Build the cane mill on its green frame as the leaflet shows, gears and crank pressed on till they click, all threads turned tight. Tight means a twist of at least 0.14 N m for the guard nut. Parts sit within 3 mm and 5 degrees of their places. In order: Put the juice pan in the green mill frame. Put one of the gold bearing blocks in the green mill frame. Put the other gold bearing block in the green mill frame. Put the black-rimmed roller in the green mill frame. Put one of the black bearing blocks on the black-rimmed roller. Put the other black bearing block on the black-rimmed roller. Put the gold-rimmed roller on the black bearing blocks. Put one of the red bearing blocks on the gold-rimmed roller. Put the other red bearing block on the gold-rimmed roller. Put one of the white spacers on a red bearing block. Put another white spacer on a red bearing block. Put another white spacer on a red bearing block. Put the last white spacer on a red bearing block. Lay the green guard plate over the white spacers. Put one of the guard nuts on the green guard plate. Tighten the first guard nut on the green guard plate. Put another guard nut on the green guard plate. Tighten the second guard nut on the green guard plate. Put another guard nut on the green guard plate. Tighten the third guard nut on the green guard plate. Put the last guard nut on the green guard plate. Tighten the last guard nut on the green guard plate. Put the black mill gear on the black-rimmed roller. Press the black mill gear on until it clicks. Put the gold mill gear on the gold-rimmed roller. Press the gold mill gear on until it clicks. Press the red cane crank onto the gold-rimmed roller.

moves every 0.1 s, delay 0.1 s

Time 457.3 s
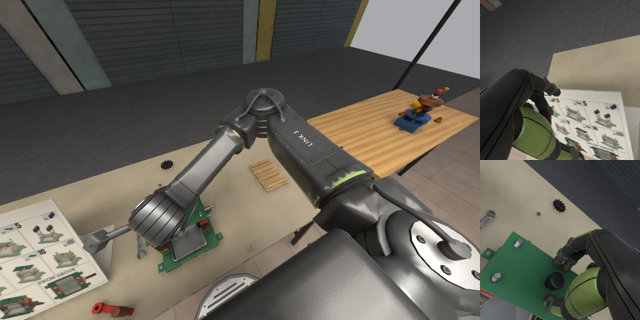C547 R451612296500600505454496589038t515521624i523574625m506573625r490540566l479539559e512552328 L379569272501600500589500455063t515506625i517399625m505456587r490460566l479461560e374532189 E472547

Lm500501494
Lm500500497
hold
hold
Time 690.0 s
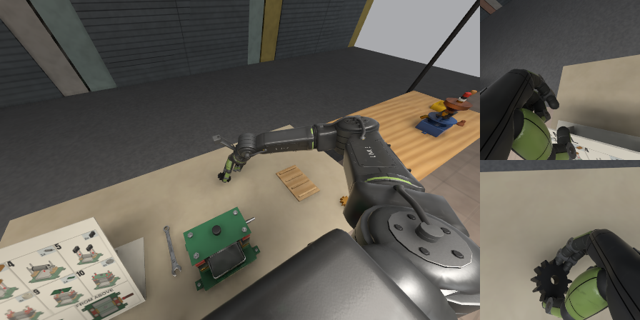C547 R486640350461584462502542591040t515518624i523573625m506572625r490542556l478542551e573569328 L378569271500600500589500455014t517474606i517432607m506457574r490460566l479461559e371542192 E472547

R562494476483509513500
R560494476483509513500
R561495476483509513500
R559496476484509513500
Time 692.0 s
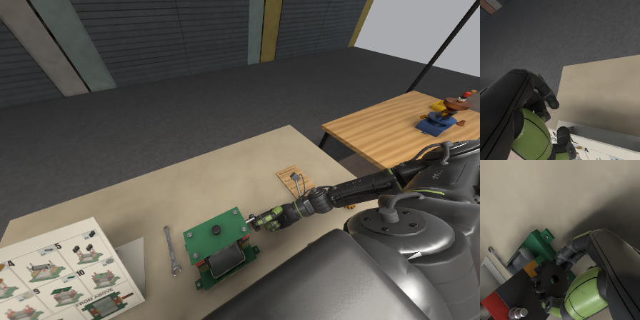C547 R513641301410499456482593533039t516518624i523573625m506572625r490543556l478542551e610564299 L378569271500600500589500455014t517474606i517432607m506457574r490460566l479461559e371542193 E472547

R500499499
hold
R499499499
R496499497501499501500
R493498495502499502500
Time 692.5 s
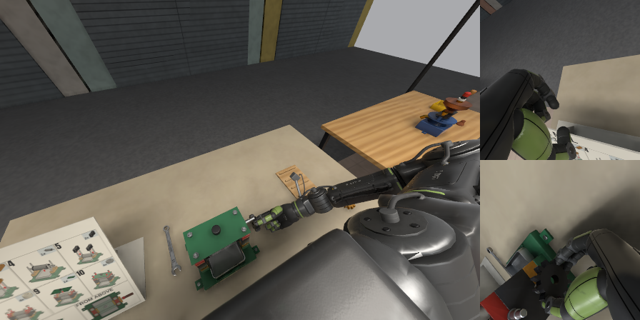C547 R513641301410499456483593533039t516518624i523573625m506572625r490543556l478542551e610564299 L378569271500600500589500455014t517474606i517432607m506457574r490460566l479461559e371542193 E472547

R492498493
R491499492501499501500
R492499494
R493499496
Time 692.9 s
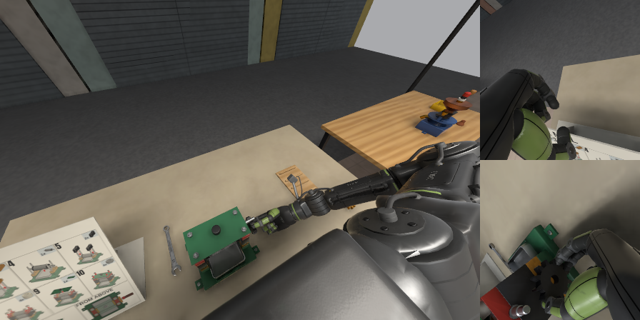C547 R509641298411498454480592535039t516518624i523573625m506572625r490543556l478542551e609566300 L378569271500600500589500455014t517474606i517432607m506457574r490460566l479461559e371542193 E472547

R494499496
R493498495500500501500
R494498496
R496498497
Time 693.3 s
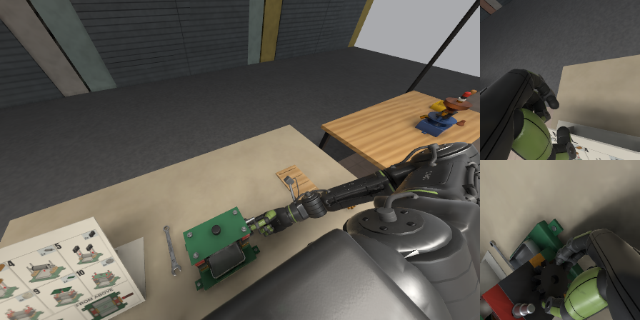C547 R506641297411498454480592535039t516518624i523573625m506572625r490543556l478542551e608568301 L378569271500600500589500455014t517474606i517432607m506457574r490460566l479461559e371542193 E472547

hold
Rt502535489
hold
hold
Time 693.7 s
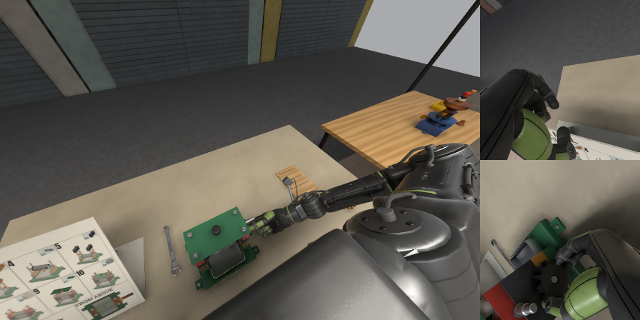C547 R505641296411498454480592535039t516519624i523573625m506573625r490543556l478542551e608569302 L378569271500600500589500455014t517474606i517432607m506457574r490460566l479461559e371542193 E472547

R498498498t506548479i498474492m499475490
R497498497t508554473i497470490m499472488
R497499497t508557470i497467488m498469486
Rt506545481i498474492m497476491
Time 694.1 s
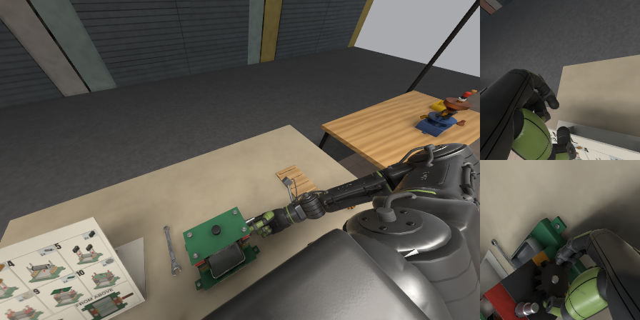C547 R504641296411497454479592535038t515520624i523573625m509572625r490543556l478542551e608569302 L378569271500600500589500455014t517474606i517432607m506457574r490460566l479461559e371542193 E472547

Rt502515497i499492499m498492498
Rt501498500i499502500m499501500
Rt501496500i499504500m499504500
R499499498t500495500i500505500m500505500
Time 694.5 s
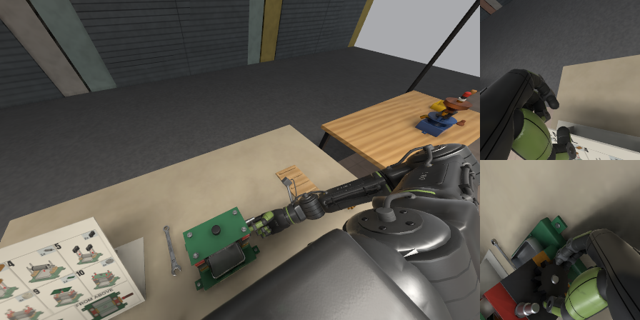C547 R504641296411497454479592535040t514519624i524574626m508573625r490543556l478542551e608569302 L378569271500600500589500455014t517474606i517432607m506457574r490460566l479461559e370542193 E472547

Rt501492500i500509500m499509500r500498504l500498504
Rt501493500i500508500m498508500l500499503
Rt500497500r500498507l501498506
R501499500t500501500i500499500r500500504l500500503
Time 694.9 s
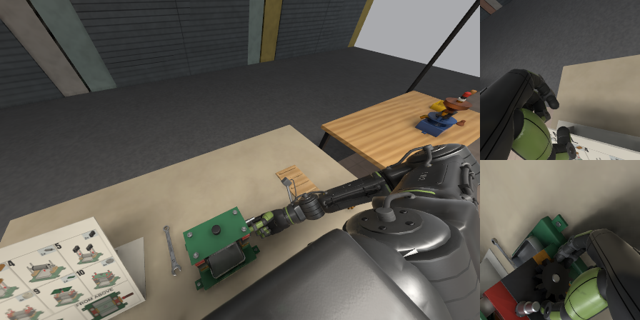C547 R504641295411497454479591535056t515511624i523583625m507581625r490541559l478541554e608569302 L378569271500600500589500455014t517474606i517432607m506457574r490460566l479461559e371542193 E472547

R505499502i500497500r500500502l500500503
R509499504m500498500r500500502l500500502
R510500505
R508500503r500500502
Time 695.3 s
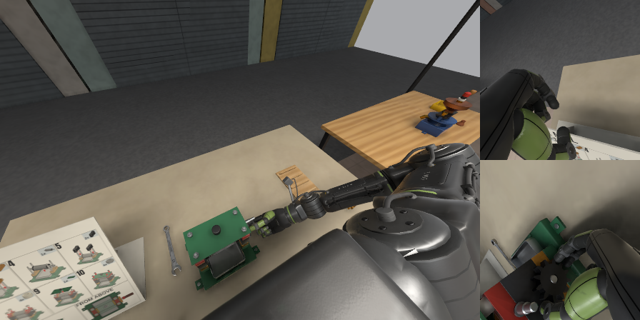C547 R506641296411497454479592535056t515512624i523582625m506584625r490541563l478540558e608568301 L378569271500600500589500455014t517474606i517432607m506457574r490460566l479461559e371542193 E472547

R504499502m500499500r500500502l501500501
hold
Rl500499501
Rt500506500i500494500m500494500
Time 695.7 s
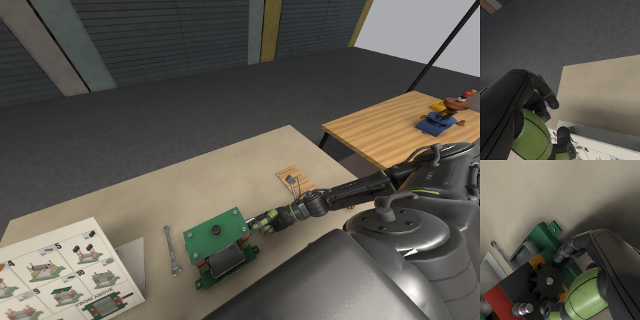C547 R508641298411497454479591535055t515512624i523582625m506582625r490541566l479540559e609567301 L378569271500600500589500455014t517474606i517432607m506457574r490460566l479461559e371542193 E472547

Rt500512500i500488500m500488500
Rt500512500i500488500m500488500
Rt500510500i500495500m500494500
Rt500502500i500495500m500495500
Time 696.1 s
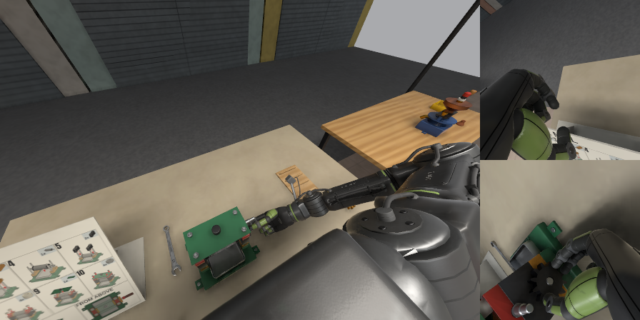C547 R508641298411497454479591535032t515523624i523570625m506570625r490541566l478539560e609567301 L378569271500600500589500455014t517474606i517432607m506457574r490460566l479461559e371542193 E472547

Rt500502500
Rt500504499i500497499m500497499
Rt502522494i499489497m500490496r500500498l501501498
R500499499t500506499i500496499m500497499r500499500l501500500
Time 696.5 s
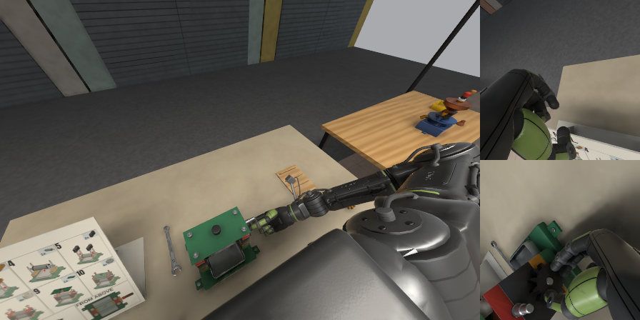C547 R508641298411497454479591535023t515528624i523566625m506566625r490541566l478539560e609567301 L378569271500600500589500455014t517474606i517432607m506457574r490460566l479461559e371542193 E472547

R498499498t501516495i499491498m500492498r500500498l500500498
R495500496t499489503i501506502m500506503r500500501l500500501
R493499495m500506502l500500501
R491498494i501509502e499506500
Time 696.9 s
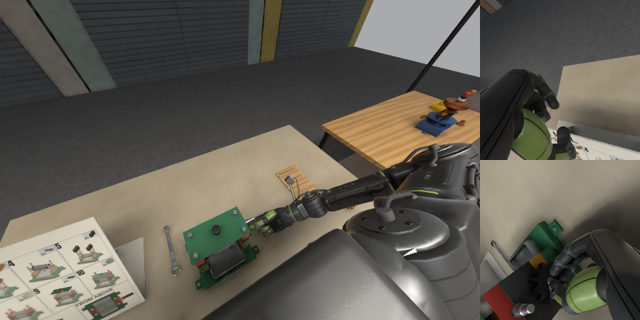C547 R507641297411498454480591535007t516537622i523558623m506560623r490540565l479539559e609568301 L378569271500600500589500455014t517474606i517432607m506457574r490460566l479461559e370542193 E472547

R488498492t499490502i501509502m500506502e498509500
R487498491t499489502i501510502m501506502
R487497491t499488503i501510503m501506503
R487496490t499488503i502511503m501507503
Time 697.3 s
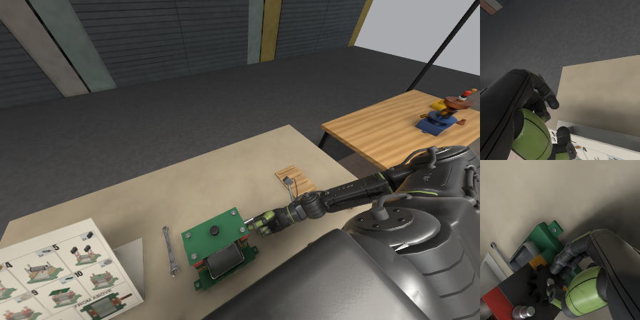C547 R505642297411498455480592535014t516533622i523562624m506563624r490540566l479539560e607569300 L377568271500600499589500455014t517474606i517432607m506457574r490460566l479461559e369542192 E472547

Rt499487503i502511503m500507503
R486496490500499501500t498485503i502512502m500508503
Rt498484503i502513502
Rt498483503i502513502m500508503
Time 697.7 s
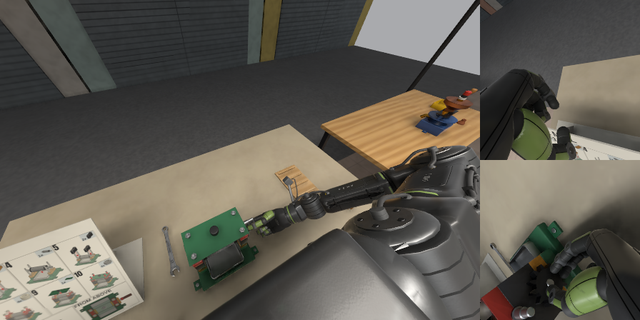C547 R505642297410499455481591536017t516532623i524565625m506564624r490540566l479539560e607569300 L377568271500600499589500455014t517474606i517432607m506457574r490460566l479461559e369542192 E472547

R487496490t498483503m500508503
R491495492t498482503m501509503
R495495494t499474502i499503500m501516503
R498495495t499459499i499511499m501530501
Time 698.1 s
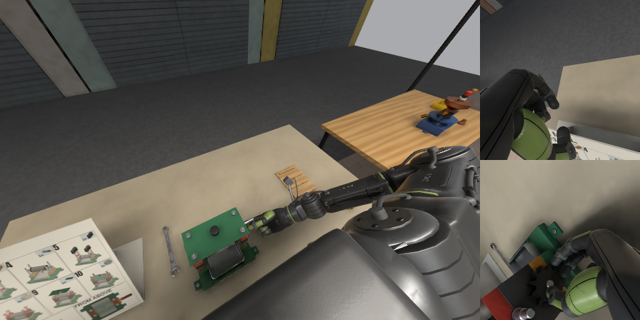C547 R505642297411498455480591535026t515530624i525575626m506566625r490540566l479539560e608569300 L377569271500600499589500455014t517474606i517432607m506457574r490460566l479461559e369542191 E472547

R500496496t500458497i499511499m500533499
R501497497t500474496m500509498
Rt500506500m499495499
Rt500516502m500491500
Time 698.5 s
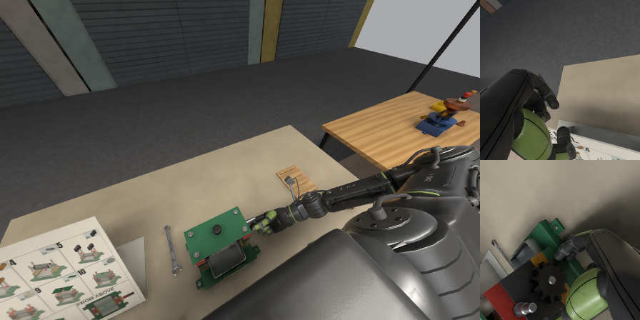C547 R507641297411498454479591535085t515490622i524586625m507594625r490540566l479539560e610569300 L378569271500600500589500455014t517474606i517432607m506457574r490460566l479461559e371542193 E472547

Rt501515502m500495500
hold
hold
Rt500501500
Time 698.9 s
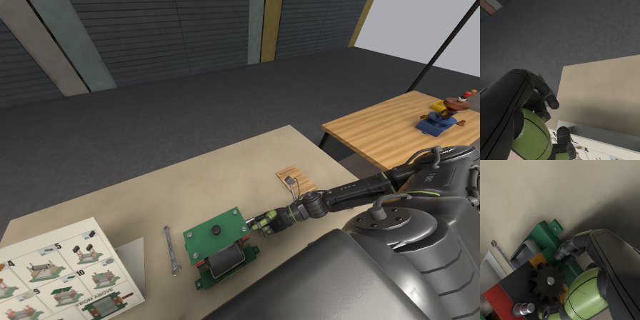C547 R507641297411498454479591535065t515507624i524587625m506587625r490540566l479539560e609568300 L378569271500600500589500455014t517474606i517432607m506457574r490460566l479461559e371542193 E472547

hold
R499500499
hold
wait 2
R497499498
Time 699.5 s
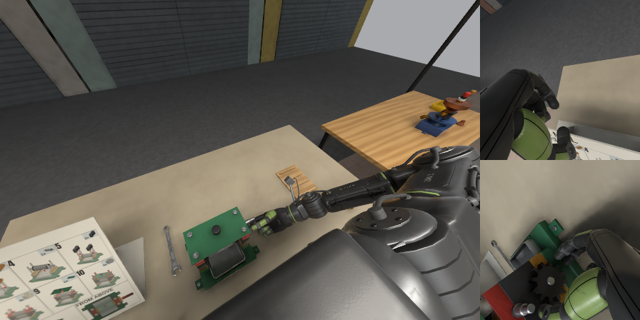C547 R507641297411498454479591535064t515507624i524587625m506587625r490540566l479539560e609569300 L378569271500600500589500455014t517474606i517432607m506457574r490460566l479461559e371542193 E472547

R494499496
R493499496
R494499496
hold
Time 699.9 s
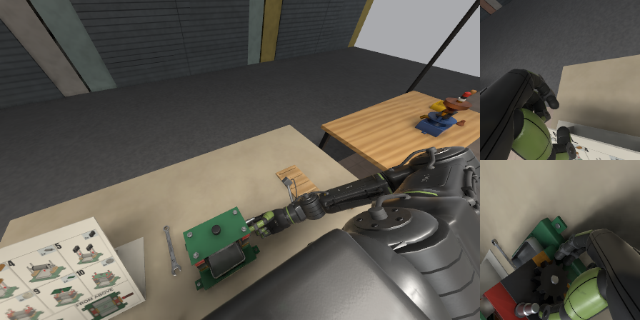C547 R504641296411498454479591535064t515507624i524587625m506587625r490540566l479539560e609570301 L378569271500600500589500455014t517474606i517432607m506457574r490460566l479461559e371542193 E472547

hold
hold
Rt500505500i500495500m500495500
hold
Rt500505500i500495500
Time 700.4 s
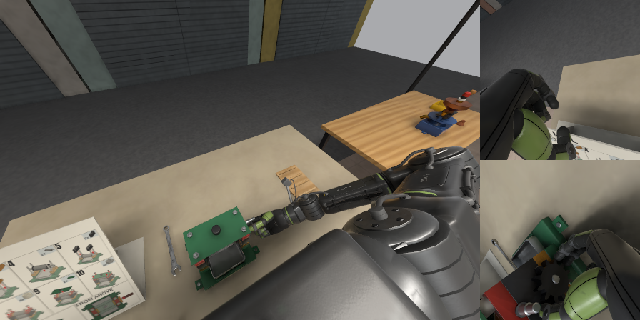C547 R504641295411498454480591535059t515510624i524584625m507584625r490540566l479539560e608570301 L378569271500600500589500455014t517474606i517432607m506457574r490460566l479461559e371542193 E472547

Rt500504500i500495500m500495500
Rt500504500i500495500
Rt500504500i500495500m500495500
Rt500499500i500495500m500496500
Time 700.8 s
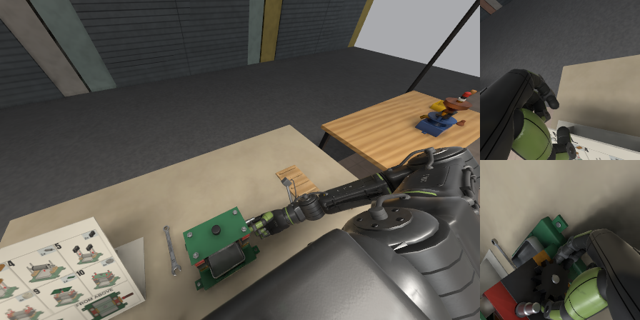C547 R504641295411498454480591535049t515514624i524578625m507579625r490540566l479539560e608570301 L378569271500600500589500455014t517474606i517432607m506457574r490460566l479461559e371542193 E472547

Ri500499500m500495500
hold
Rt500501500i500499500m499500500
Rt501515498i499492499m499495499r500500499l500500499
Rt502528494i499486497m499489496r500500497l500500497
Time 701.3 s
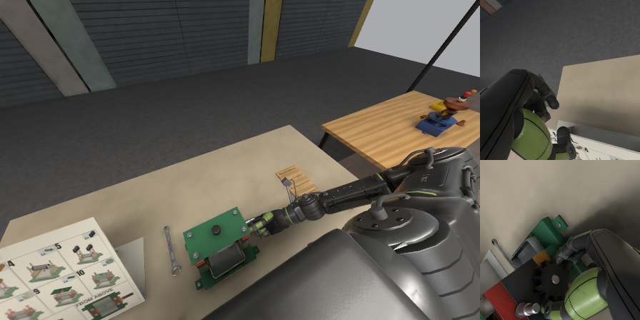C547 R504641295411498454480591535047t515514624i524577626m506575625r490540566l479539560e608570301 L378569271500600500589500455014t517474606i517432607m506457574r490460566l479461559e371542193 E472547

Rt503535490i498481496m499484495l501500497
Rr500500497
Rt504533490i498480495m499482495r500500497l501501498
R502499500t504534490i499480495l501500498
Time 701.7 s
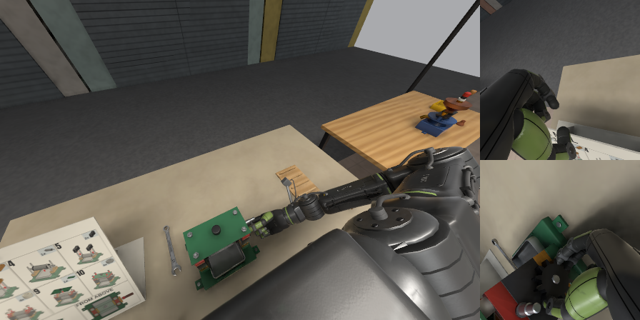C547 R504641295411498454480591535040t514519624i523574625m506574624r490540562l479539556e608570301 L378569271500600500589500455014t517474606i517432607m506457574r490460566l479461559e371542193 E472547

R503500501t503531491i499482496m500484495r500500497l500500498
R505500501t503525494i500484497m500486496l500500498
R505499502t503529492i499483496m499485495r499500497l500500498
R505499502t503533490i499481495m499483494l500501498
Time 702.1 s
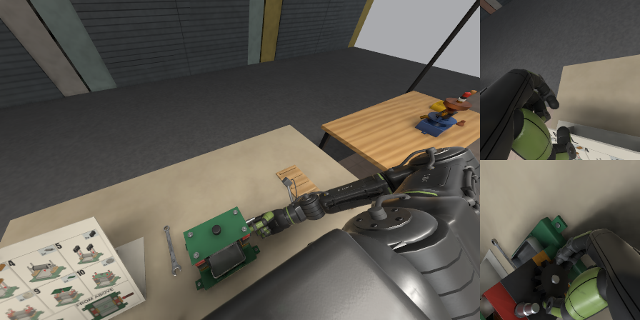C547 R505641296411498454479591535040t515519624i524574626m507573625r491540559l479540554e609570301 L378569271500600500589500455014t517474606i517432607m506457574r490460566l479461559e371542193 E472547

Rt503534489i498480495m499482494r500501498
Rl500501499
Rl500501499
Rm498482494r499501499
hold
R503499501
R501499500r500502499
R499499499
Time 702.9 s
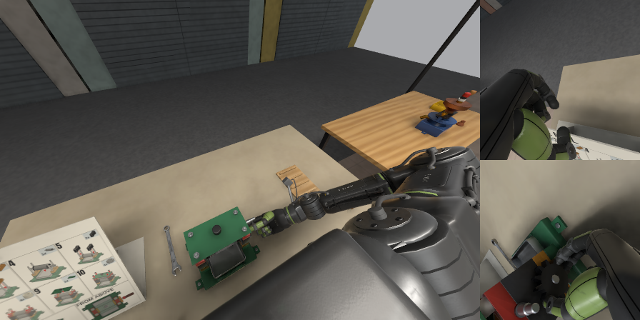C547 R505641296411498454480591535039t514519624i523574625m507573625r490542556l478541551e609570301 L378569271500600500589500455014t517474606i517432607m506457574r490460566l479461559e371542193 E472547

R498499498
R497499498t502518496i500490498m499491497r500499500
Rt500501500i500501500m500500501
Rt500498500i500502500m500502500
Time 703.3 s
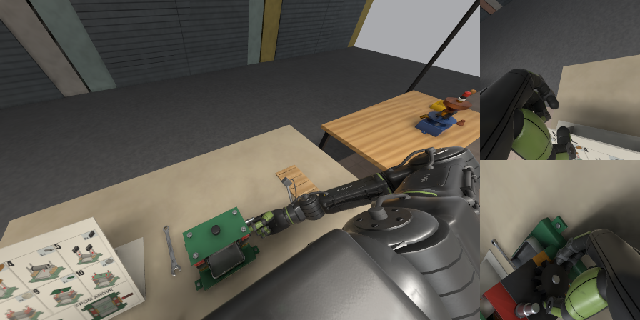C547 R504641296411498454480591535040t514519624i523574625m506573625r490543556l478541551e608570301 L378569271500600500589500455014t517474606i517432607m506457574r490460566l479461559e370542193 E472547

Rt500497500i500504500m500504500
Rt501491500i500509500m500510500r500499502l500499501
R499499498i500510500m500510500r500499504l501497503
Rm500511500l501498505
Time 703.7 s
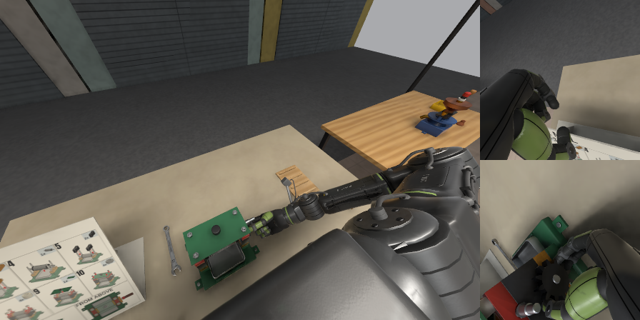C547 R504641295411498454480591535049t514514624i523579626m506577625r490542556l478541551e608570301 L378569271500600500589500455014t517474606i517432607m506457574r490460566l479461559e371542193 E472547

Rt501500500i501500500m500508500r500499506
Rt500502500i501497500
Rr500500504l500500502
Ri500498500r500500502
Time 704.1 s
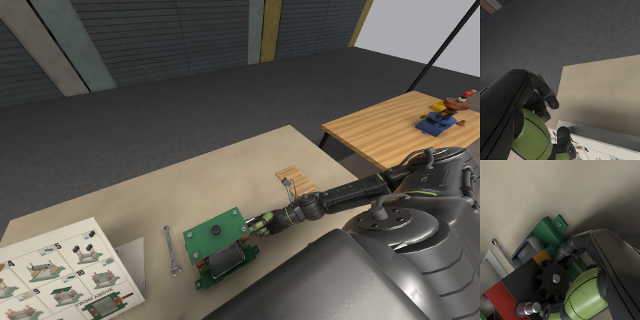C547 R504641295411498454480591535060t515510624i524584626m506585624r490540563l479539556e608570301 L378569271500600500589500455014t517474606i517432607m506457574r490460566l479461559e370542193 E472547

Rm500503501r500500502l500500502
hold
R505499502500500499500m499502501l501500502
R516499506499501498500
R530496511499503494500t500494500i500507500m500504500
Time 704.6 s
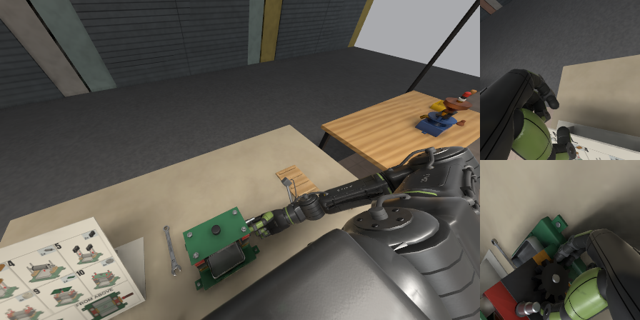C547 R505641296411498454480592535059t515510624i524583626m506587625r490540566l479539559e608569301 L378569271500600500589500455014t517474606i517432607m506457574r490460566l479461559e370542193 E472547

R544491515500506487500m500503500
R551488515500509481500m501501500
R549487512500510479500e509447479
R548486511500511477500e499442487
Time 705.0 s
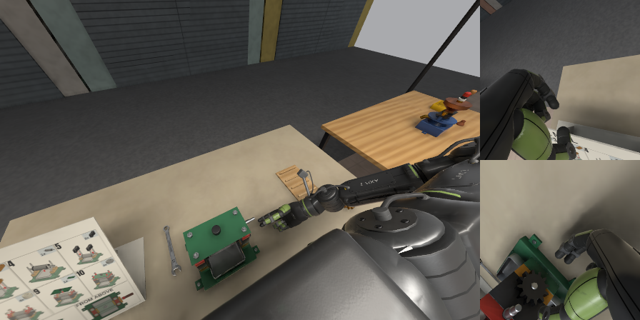C547 R522639302409515462501594535069t515505624i524589626m506590625r490540566l479539560e615554292 L378569271500600500589500455014t517474606i517432607m506457574r490460566l479461559e370542193 E472547

R552488513499512474500e487435497
R557490515499513472500e473431507
R555493513499513472500e468442511
R551495512499512473500
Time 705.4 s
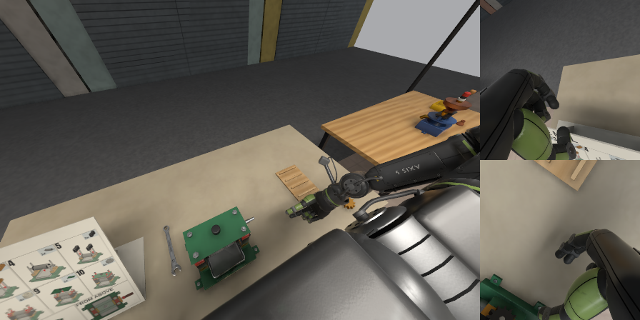C547 R546636309417551478543585531070t515505624i524589626m507589625r490540566l479539560e609526291 L378569271500600500589500455014t517474606i517432607m506457574r490460566l479461559e370542193 E472547

R554497514499513472500
R558499516500514471500
R560502516500514470500e498499503
R561506516500514469500e499509512
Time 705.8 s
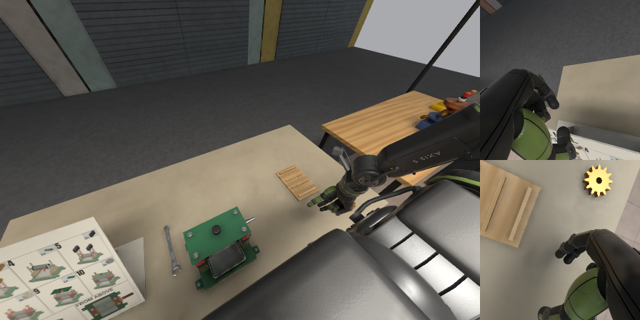C547 R571635316443582492579558519070t515505624i524589626m507589625r490540566l479539560e603514290 L378569271500600500589500455014t517474606i517432607m506457574r490460566l479461559e371541193 E472547

R558510516500513470500
R555513516500513471500
R545512512499511476500
R532509508499508483500
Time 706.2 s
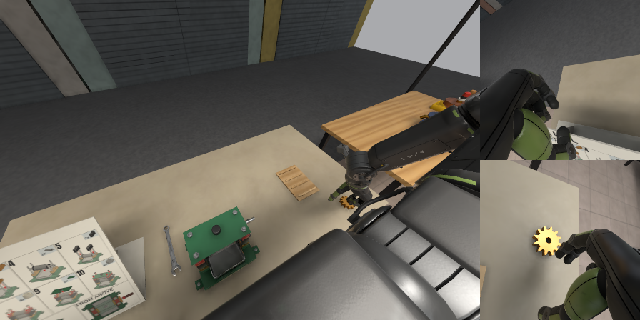C547 R598639323483599500599517501070t515505624i524589626m507589625r490540566l479539560e604521296 L378569271500600500589500455014t517474606i517432607m506457574r490460566l479461559e371542193 E472547

R518505503500505490500
hold
hold
hold
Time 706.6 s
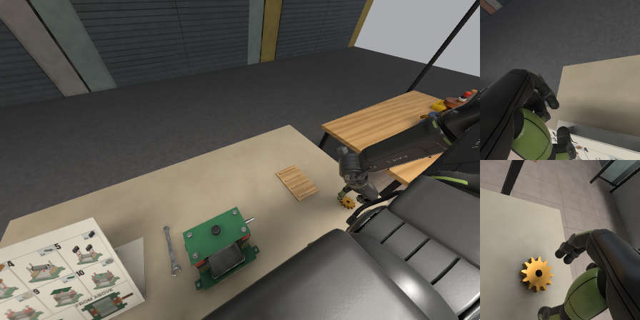C547 R607642326500600500600500493070t515505624i524589626m507589625r490540566l479539560e605528299 L378569271500600500589500455014t517474606i517432607m506457574r490460566l479461559e370542193 E472547

R500500499
hold
R501501500
R506509502
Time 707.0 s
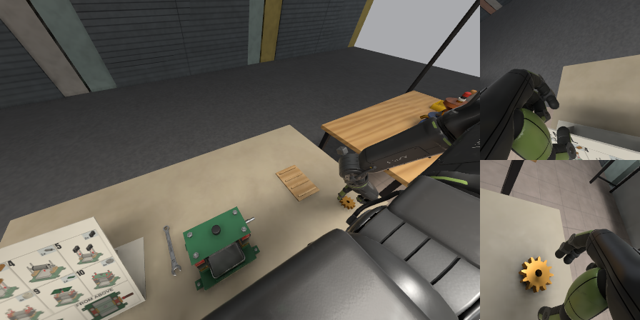C547 R607642326500600500600500493070t515505624i524589626m507589625r490540566l479539560e606528299 L378569271500600500589500455014t517474606i517432607m506457574r490460566l479461559e370542193 E472547

R510517504
R510521504
R508521503
R505515501
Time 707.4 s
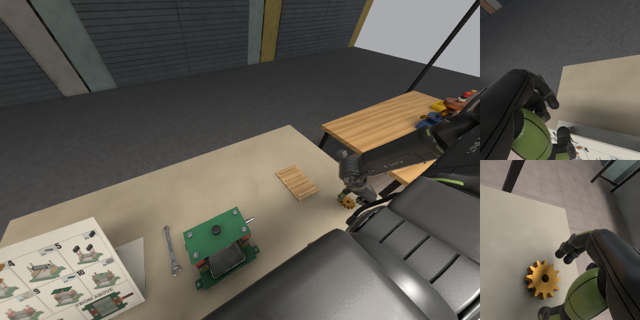C547 R611649328500600500600500493070t515505624i524589626m507589625r490540566l479539560e608535299 L378569271500600500589500455014t517474606i517432607m506457574r490460566l479461559e370542193 E472547

R501509500
hold
hold
hold
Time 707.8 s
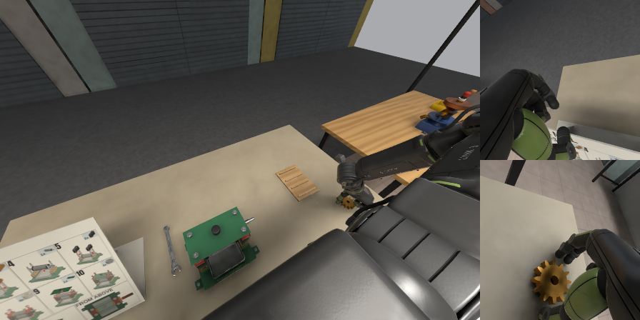C547 R612654328500600500600500493070t515505624i524589626m507589625r490540566l479539560e609541299 L378569271500600500589500455014t517474606i517432607m506457574r490460566l479461559e370542193 E472547

hold
Rt500506500i500496500m500495500
hold
Rt500506500i500496500m500495500
Rt500505500i500496500m500495500
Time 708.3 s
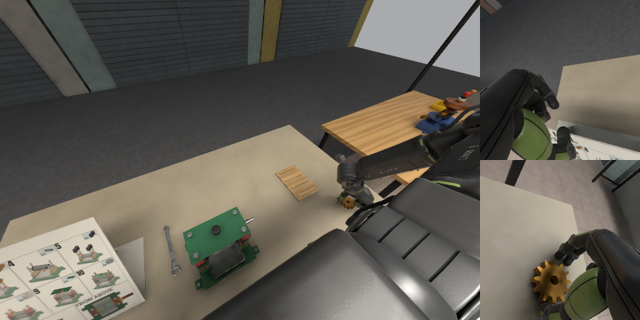C547 R612654328500600500600500493061t515510624i524586626m507585625r490540566l479539560e609541299 L378569271500600500589500455014t517474606i517432607m506457574r490460566l479461559e370542193 E472547

Rt500504500i500495500m500495500
Rt500504500i500495500m500495500
Rt500504500i500495500m500495500
Rt500499500i500495500m500495500
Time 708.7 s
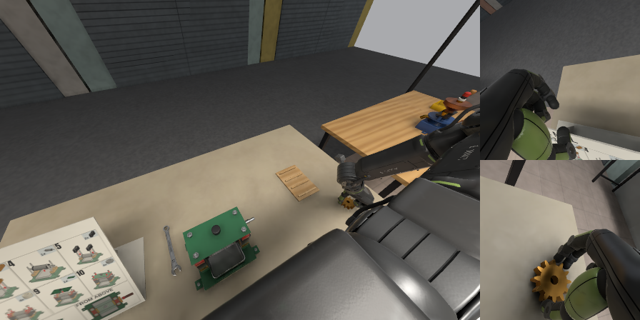C547 R612654328500600500600500493051t515514624i524580626m507579626r490540566l479539560e609541299 L378569271500600500589500455014t517474606i517432607m506457574r490460566l479461559e370542193 E472547

Ri500495500m500495500
Ri500499500m500495500
Rm500494500
Rt500502500i500498500m500499500
Rt501516498i499491498m499494497r500500499l500501499
